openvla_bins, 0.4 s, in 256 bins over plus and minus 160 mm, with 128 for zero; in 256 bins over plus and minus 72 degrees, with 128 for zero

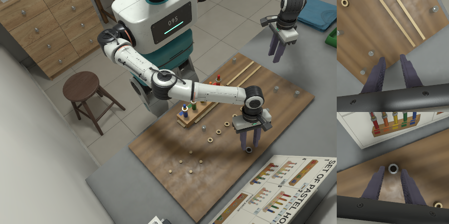R 331 134 945, 19 71 68, -97 25 0, 39. L 466 -246 1021, 13 52 84, -21 -82 54, 36. Base. Camera 970, -14 -52 -84

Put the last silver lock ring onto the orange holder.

131 141 140 128 128 128 79 128 128 128 128 128 128 71 128 128 128
